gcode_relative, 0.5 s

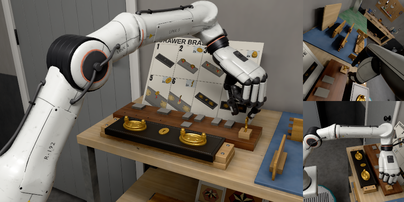R 669 -279 113, 0 0 -100, -12 -99 0, 12, tips 22 42 177, 22 90 178, 9 62 106, -14 57 94, -30 55 84. Base. Camera -158 -458 471, 80 47 -37, 50 -87 -3

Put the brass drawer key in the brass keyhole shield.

G91 G1 X9.7 Y-5.0 Z-6.4 A0.0 B0.0 C0.0 S11.9
